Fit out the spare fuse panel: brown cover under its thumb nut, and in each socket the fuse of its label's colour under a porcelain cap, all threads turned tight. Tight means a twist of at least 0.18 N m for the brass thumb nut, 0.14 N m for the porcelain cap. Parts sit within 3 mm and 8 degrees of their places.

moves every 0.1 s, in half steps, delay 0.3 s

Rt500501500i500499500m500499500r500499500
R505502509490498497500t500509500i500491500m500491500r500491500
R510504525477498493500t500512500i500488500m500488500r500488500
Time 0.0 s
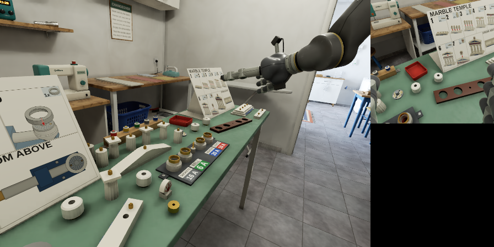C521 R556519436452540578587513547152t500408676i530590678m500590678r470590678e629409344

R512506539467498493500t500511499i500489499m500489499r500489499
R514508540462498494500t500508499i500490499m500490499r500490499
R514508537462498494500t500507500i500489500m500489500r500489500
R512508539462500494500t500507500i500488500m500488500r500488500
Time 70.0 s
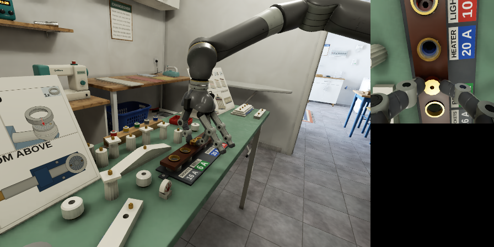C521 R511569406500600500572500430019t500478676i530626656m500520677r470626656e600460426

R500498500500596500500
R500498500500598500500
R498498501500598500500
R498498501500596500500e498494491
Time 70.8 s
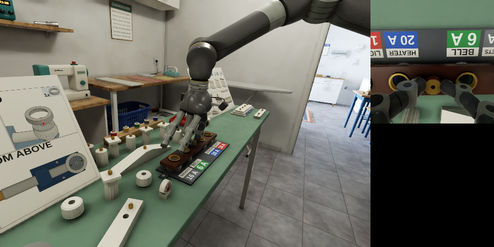C521 R511569406500600500443500418019t500479676i530626656m500521677r470626656e598455420

R498498504501598502500e497490490
R499498506500584500500
R499498506500546500500
R499498506500514500500
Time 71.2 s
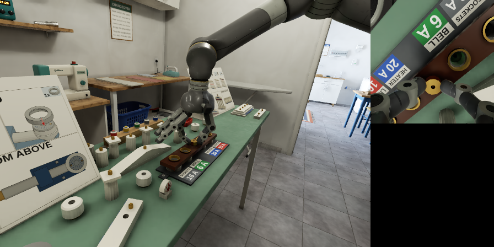C521 R511569406500600500402500479019t500479676i530626656m500522677r470626656e597452416

hold
hold
Rt500499500m500490497
R501496507t500499500m500498499
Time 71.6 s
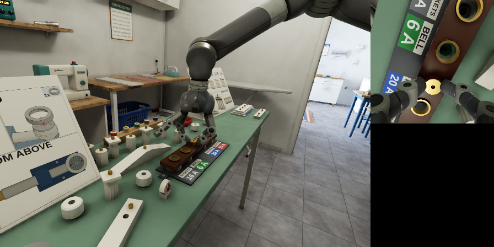C521 R511569406500600500402500519019t500479676i530626656m500522677r470626656e597452415

Rm500501500
Rt500499499m500503500
R501500502t500498499m500504500
R502500499500492500500t500497500m500504500
R502500499500456500500t500497500m500502500
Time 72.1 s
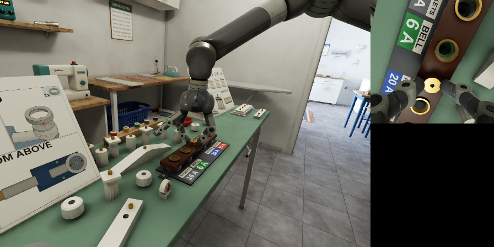C521 R511569406500600500402500519022t500476677i530626656m500522677r470626656e597451415

R500500500500418500500t500495500
R500502500500402500500i500499501m500500501r500499501
R500500500500402500500m500501501
R500498500501402502500e505510516
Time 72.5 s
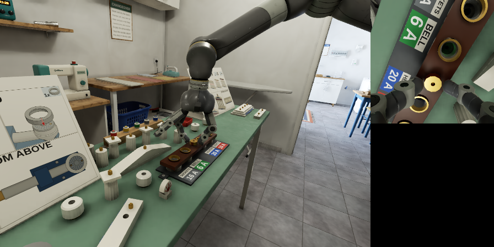C521 R511569406500600500400500505029t500474676i530626656m500526677r470626656e597452416

R501500502501404502500
R502502499500404500500
R502500499502402499500
R500500500502404499500e503514513
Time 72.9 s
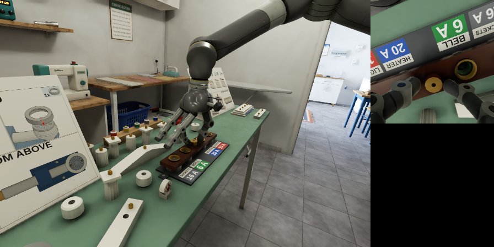C521 R511569406500600500424500435033t500470676i530625656m500527678r470625656e598454419

R500500500500404500500
R501500502500404500500
R500500500500404500500
R500500497500402500500
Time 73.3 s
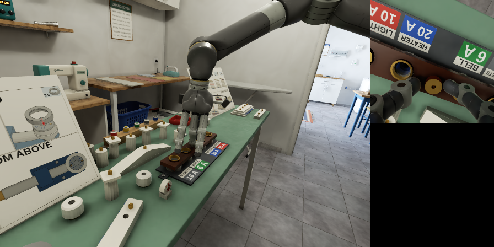C521 R511569406500600500489500401033t500470676i530625656m500527678r470625656e599456422

R500500500500404500500
R501500502500404500500e503510510
R500500500500404500500e505522519
R500500500501418502500e504524522
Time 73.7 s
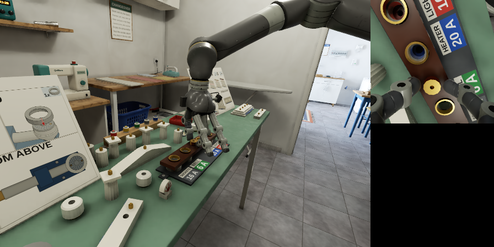C521 R511569406500600500560500420033t500470676i530625656m500527678r470625656e599458424

R500500500501458502500
R502500499500490500500
hold
hold
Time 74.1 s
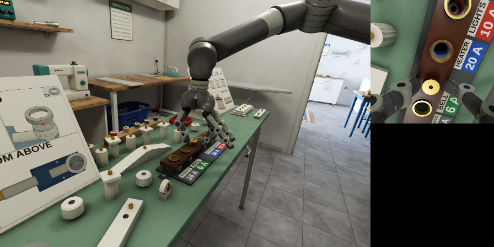C521 R511569406500600500597500477033t500470676i530625656m500527678r470625656e600462427

R501500502500500500500t500505500m500496500
hold
R500500500t500505500m500496500
Rt500501500m500496500
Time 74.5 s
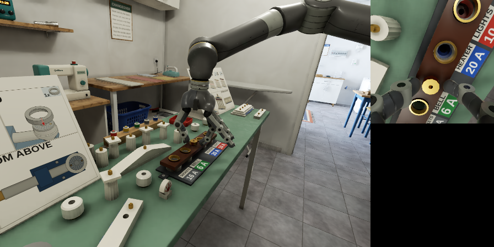C521 R511569406500600500598500481033t500470676i530625656m500527678r470625656e600462427

Rt500499500m500496500
Rt500499500m500496500
Rm500496500
Rm500496500
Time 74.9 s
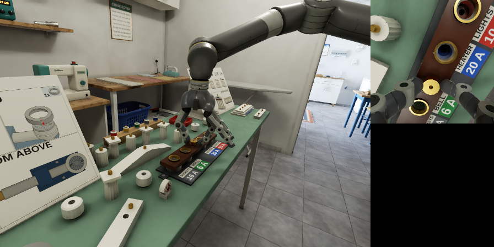C521 R511569406500600500598500482025t500474676i530625656m500522678r470625656e600462427

Rt500503499i500499501m500497499r500499501
Rt500512496i500495504m500484494r500495504
Rt500520493i500493506m500473487r500493506
Rt500523491i500493506m500468484r500493506
Rt500523491i500492506m500467483r500492506
Ri500492506r500492506
Ri500492506r500492506
